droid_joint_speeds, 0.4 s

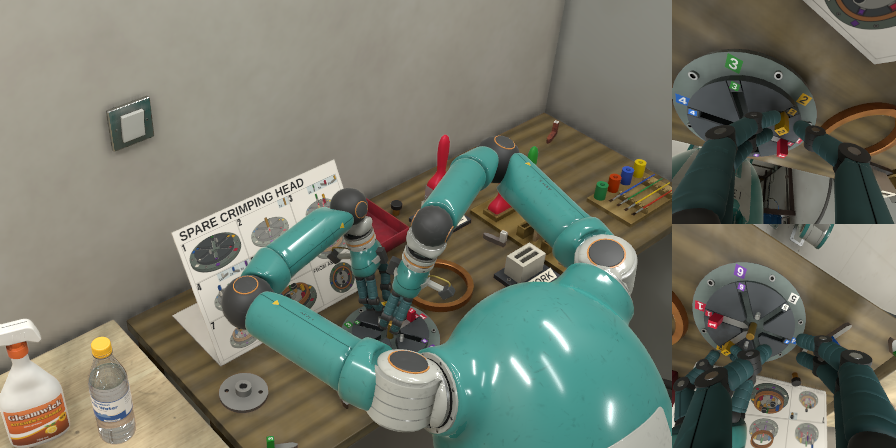R joints 121 39 -64 129 91 -90 -4, 331 44 916, 15 18 -97, -53 84 7, 26, tips 0 -22 146, 12 21 146, -12 21 147. L joints 109 44 -67 98 -74 87 19, 431 -13 855, -27 -19 -94, 50 -86 3, 18, tips 0 19 145, 12 -12 145, -12 -20 147. Torso joints 363. Base. Camera -616 921 2172, 62 -48 -63, -60 -80 2

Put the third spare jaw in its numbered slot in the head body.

[0.17, -0.59, -0.12, -0.47, -0.27, 0.17, 0.19, 0.79, 0.000, 0.000, 0.000, 0.000, 0.000, 0.000, 0.000, 0.000, 0.000, 0.16, 0.34, 0.06, 0.28, 0.01, 0.08, 0.48, 0.79, 0.000, 0.000, 0.000, 0.000, -0.002, 0.001, 0.000, 0.002, 0.000, -0.001, 0.000, 0.000, 0.000]
